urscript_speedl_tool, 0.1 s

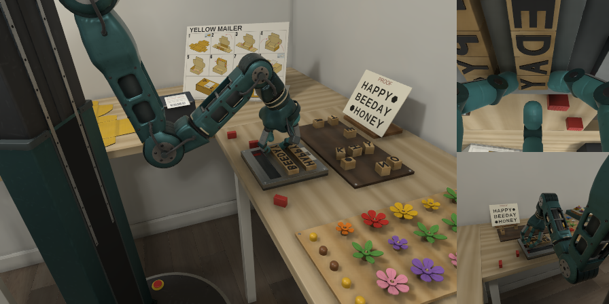R 86 428 786, -10 91 40, -96 -20 21, 27, tips 0 -24 152, 21 12 153, -15 9 150. Base. Camera 1317, -4 49 87, 100 9 0

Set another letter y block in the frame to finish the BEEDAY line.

speedl(in_tool([-0.004, 0.005, 0.003, 0.00, 0.00, 0.00]), a=5)
rq_move(205)
set_thumb([0.000, -0.012, 0.000])
set_index([0.013, 0.002, 0.001])
set_middle([0.000, 0.000, 0.000])
set_base([0.000, 0.000, 0.00])
